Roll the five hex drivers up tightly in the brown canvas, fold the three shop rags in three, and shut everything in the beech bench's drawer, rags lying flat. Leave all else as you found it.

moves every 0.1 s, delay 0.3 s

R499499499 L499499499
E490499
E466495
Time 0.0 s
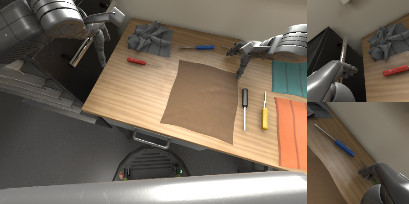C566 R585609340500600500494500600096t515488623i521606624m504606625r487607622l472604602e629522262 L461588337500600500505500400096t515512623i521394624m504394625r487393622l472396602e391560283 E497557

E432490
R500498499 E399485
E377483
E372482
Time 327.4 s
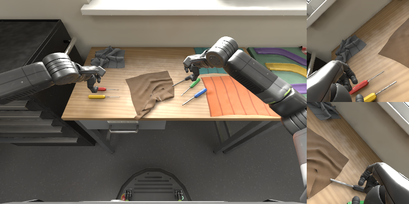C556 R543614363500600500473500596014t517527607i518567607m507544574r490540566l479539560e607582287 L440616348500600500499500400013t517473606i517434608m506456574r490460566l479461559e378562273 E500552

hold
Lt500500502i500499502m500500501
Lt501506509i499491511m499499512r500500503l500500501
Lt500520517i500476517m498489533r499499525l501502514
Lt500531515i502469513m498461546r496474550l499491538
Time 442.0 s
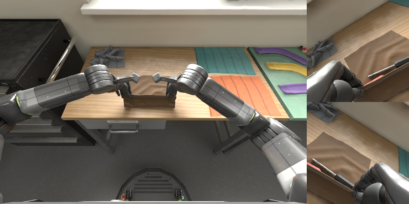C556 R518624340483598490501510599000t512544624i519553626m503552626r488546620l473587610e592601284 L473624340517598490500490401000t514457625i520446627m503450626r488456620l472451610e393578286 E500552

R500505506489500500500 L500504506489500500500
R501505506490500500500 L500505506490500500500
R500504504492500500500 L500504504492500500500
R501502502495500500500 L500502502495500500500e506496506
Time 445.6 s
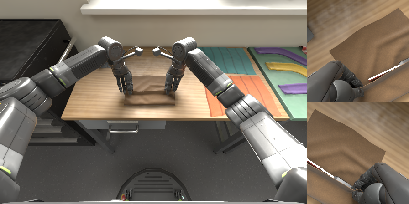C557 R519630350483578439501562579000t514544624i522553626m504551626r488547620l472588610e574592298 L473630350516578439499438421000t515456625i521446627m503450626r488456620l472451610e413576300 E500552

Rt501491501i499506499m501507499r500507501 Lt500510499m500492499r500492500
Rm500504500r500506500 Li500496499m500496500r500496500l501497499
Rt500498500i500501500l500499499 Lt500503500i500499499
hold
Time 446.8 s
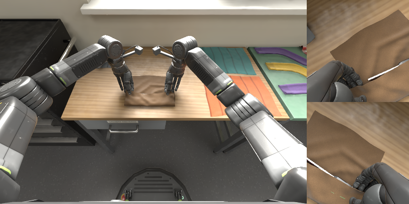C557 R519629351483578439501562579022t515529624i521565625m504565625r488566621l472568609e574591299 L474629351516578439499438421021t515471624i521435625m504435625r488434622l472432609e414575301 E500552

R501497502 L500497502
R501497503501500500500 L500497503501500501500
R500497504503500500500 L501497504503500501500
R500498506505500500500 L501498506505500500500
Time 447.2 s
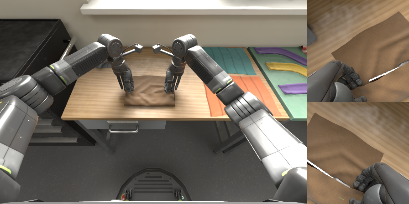C557 R519628352483578439501562579024t515527624i521566625m504566625r488567621l472569609e573590299 L473628352516578439500438421023t515472624i521434625m504434625r488433622l472431609e415575301 E500552

R501498507507500500500 L500498507507500500500
R501499508509499500500 L500499508508500500500
R501499509509499500500t500494500i500506500m500506500r500506500l500506500 L500499509509501500500t500507500i500494500m500494500r500494500l500494500
R500498510510499499500t500492500i500508500m500508500r500508500l500508500 L500498510510501501500t500509500i500492500m500492500r500492500l500492500
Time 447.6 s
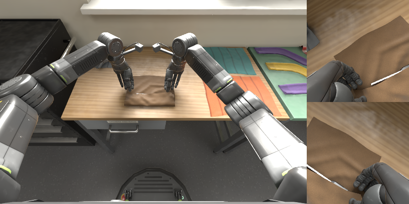C557 R519628355483581444501557582024t515527624i521566625m504566625r488567621l472569609e573590300 L473628356516582444500444417023t515472624i521434625m504434625r488433622l472431609e415574301 E500552

R501496510512498498500e507498500 L499496510512502502500
R502495510513497498500 L498494511513503502500t500503500
R504493512514496497500 L497493511514504503500
R503493512515496497500 L497493512515504503500
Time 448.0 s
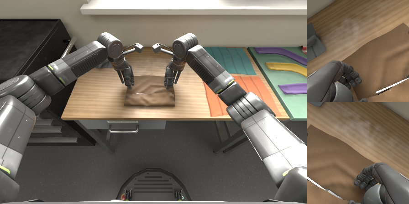C557 R519627360486589457499544590038t515520624i521574625m504574625r488574621l472576609e576590299 L473627361514589457499456410038t515480624i521427625m504427625r488426622l472424609e413574300 E500552

R503494512515496497500 L496494512515504503500e492497497
R503496511514497498500 L497496512514503502500e493498497
R503499512513497498500 L497499512513503502500
R503503512512498498500 L498503511512502502500
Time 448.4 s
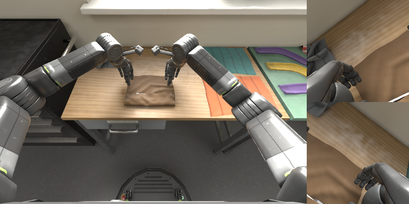C557 R520625366492597476495524597040t515520624i521574625m504574625r488575621l472576609e579590298 L472625367508597476495476403040t515481624i521426625m504426625r488425622l472423609e409573299 E500552

R502506512511499499500 L499506511511501501500
R501507511510499500500 L500508511510501500500
R500507509508499500500 L499507510508501500500
R500505506505499500500 L499505506505501501500
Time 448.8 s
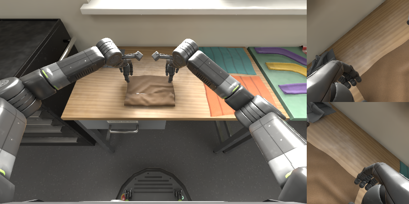C557 R521626372495599491493508599040t515520624i521574625m504574625r488575621l472576609e581591297 L470626372505599491492491401040t515481624i521426625m504426625r488425622l472423609e408574298 E500552

R500502503503500500500 L500502503503500501500
hold
hold
hold
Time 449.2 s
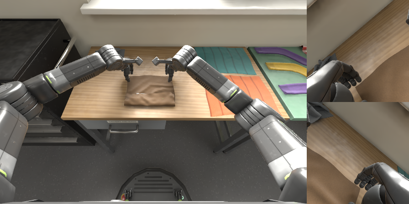C557 R522629376495600501492498600040t515520624i521574625m504574625r488575621l472576609e581593295 L470629376504600501491501400040t515481624i521426625m504426625r488425622l472423609e408576297 E500552

hold
hold
hold
L500498498
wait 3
R500501500500500499500 L501501500
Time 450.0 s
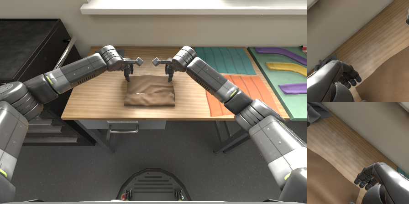C557 R522629376495600501492498600040t515520624i521574625m504574625r488575621l472576609e581593295 L470629376504600501491502400040t515481624i521426625m504426625r488425622l472423609e408576297 E500552

R500503501 L501504501
R500506501501500499500 L501507501501501500500
R500508501501500499500 L501508502501501501500
R499508501 L501508501
R500506501 L501506500
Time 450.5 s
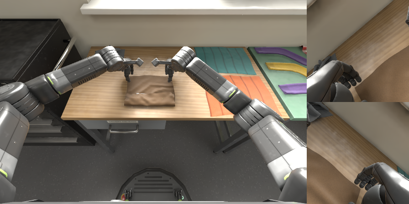C557 R522631377496600502492498600040t515520624i521574625m504574625r488575621l472576609e581594295 L470631377504600502491502400040t515481624i521426625m504426625r488425622l472423609e408577297 E500552

R501504499500500499500 L500504499
R500502499 L500502499
hold
hold
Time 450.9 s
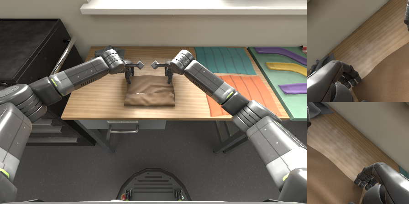C557 R522634377497600502492498600040t515520624i521574625m504574625r488575621l472576609e580594295 L471634378503600502490502401040t515481624i521426625m504426625r488425622l472423609e409578297 E500552

hold
hold
hold
R500498499
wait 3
R500500499 L501499499
R500501499 L501501499
R500502499 L501502499
R500503499 L500502499
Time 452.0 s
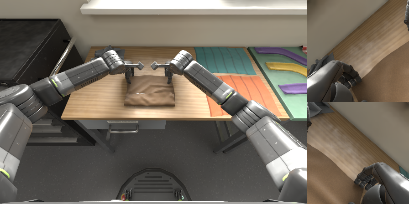C557 R521634377498600502492498600040t515520624i521574625m504574625r488575621l472576609e579595295 L471635378503600502490502401040t515481624i521426625m504426625r488425622l472423609e410579297 E500552

R500504499 L500503499
hold
Lt500500501
Rt501499501 L500504500
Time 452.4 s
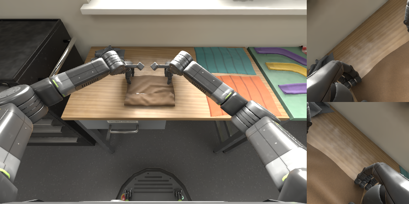C556 R521635378497600502492498600040t515520624i521574625m504574625r488575621l472576609e579595295 L471635378503600502490503401040t515481624i521426625m504426625r488425622l472423609e410579298 E500552

hold
hold
hold
L500504499
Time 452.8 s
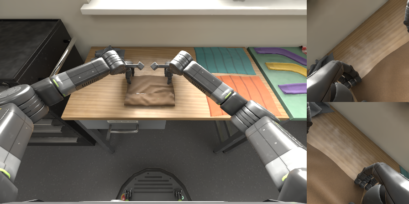C556 R521635378497600502492498600040t515519625i521574625m504574625r488575621l472576609e579595296 L471635378503600502490502401040t515481625i521426625m504426625r488425622l472423609e410579298 E500552

hold
R501504499500499500500 L500503499499499501500t501499500
R501503499499499500500
R501503499499500500500 L500503499499500500500
R500503499499500500500t501499500 L500502499499500500500
R500503499
hold
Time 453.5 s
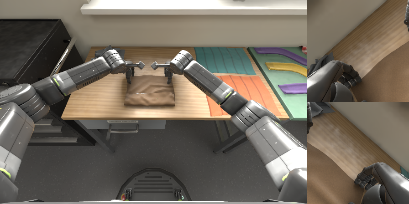C556 R521635378497600501491499600040t515519625i521574625m504574625r488575621l472576609e579594296 L471635378502600500491501400040t515481625i521426625m504426625r488425622l472423609e411579298 E500552

Rm500501501
Lt501499499
hold
Rt500503499i500499500m500500501r500495500l500496500 L500502498t500497499r500504500l500504500
R500504497t501511499i500495500m500498500r500494500l500495500 L500503497t500490499i500504500m500502500r500505500l500505500
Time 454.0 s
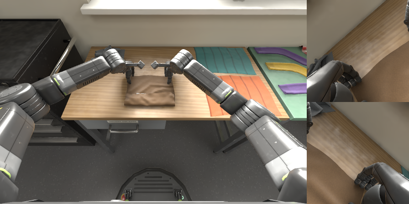C556 R521635378497600500491500600040t515519624i521574625m504574625r488575621l472576609e579594296 L471635378502600500491500400039t515481624i521426625m504426625r488425622l472423609e411579298 E500552

R501504496t501520496i500491499m500496499 L500503496t501481497i499509499m500504500
R501504495t502528492i499485497m500492498r500497500l500497500 L500503496t502473492i499514497m500507498r500502500
R501503496t502524491i499486496m500491498r500496500l500496500 L499503496t502475491i499514496m500509498r500504500l500504500
R501503496t501510497i500491498m500494500r500495500l500495500 L499503496t501488496i500509498m500507499r500505500l500505500
Rt500499502i500497500m500497501r500495500l501494500 L500502496t500503503i500501501m500503501r500506500l500506500
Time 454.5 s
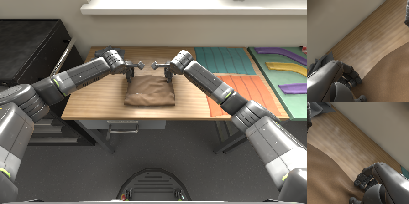C556 R521635377497600501491499600014t516539621i521565624m504569624r488569621l472571609e579595295 L471635378503600500491501400014t516462621i521435624m504430624r488430622l472428609e410579298 E500552

R501503496t499495503i500498500r500495500 L500502496t498523508i501492503m500497503r500499500l500499500
R501504496t499495503i500498500m500499501r500496500l500496500 L500503496t498517507m500496503r500501500l501500500
R502504496t499494503i500500501r500496500l500497500 L499504496t499513503i501494502m500498502r500499500l501499500
R502504496i500500501l500497500 L499505496t500504501i500496501m500498501r500503500l500503500
